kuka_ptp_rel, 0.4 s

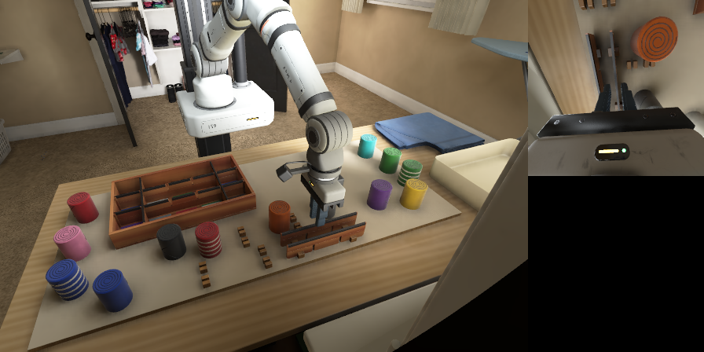R joints -8 54 76 -1 51 -80, 708 88 81, 0 -1 -100, -100 4 0, 18. Torso joints 483. Base. Camera 1115 -190 559, -76 27 -59, 36 93 -2

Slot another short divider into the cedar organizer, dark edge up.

PTP_REL {A1 -0.10, A2 2.73, A3 -0.32, A4 -0.02, A5 -2.41, A6 0.13}
